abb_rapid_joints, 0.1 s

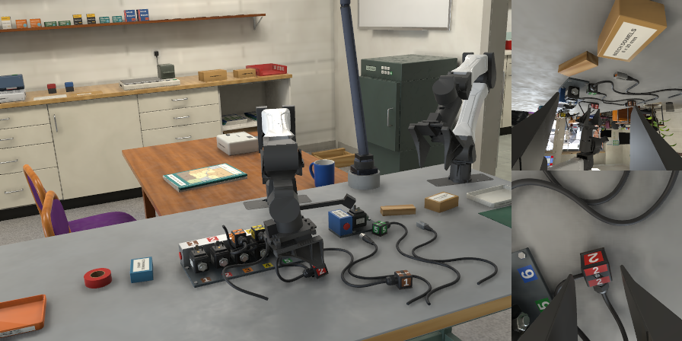R joints -11 56 41 85 81 76, 535 -323 43, -1 15 -99, 100 6 0, 48. L joints 47 -41 142 34 84 -14, 218 119 114, 41 -59 -70, 87 48 10, 75. Camera 1514 -615 551, -94 17 -29, 19 98 -6
T_ROB_R: MoveAbsJ [-11.0,56.4,41.3,84.5,81.4,75.5], vmax, fine, tool0;
T_ROB_R: g_MoveTo 48.3;
T_ROB_L: MoveAbsJ [47.4,-41.5,142.1,34.1,84.4,-13.8], vmax, fine, tool0;
T_ROB_L: g_MoveTo 75.0;

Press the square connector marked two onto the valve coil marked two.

T_ROB_R: MoveAbsJ [-11.0,56.2,44.2,82.0,80.7,75.6], vmax, fine, tool0;
T_ROB_R: g_MoveTo 18.7;
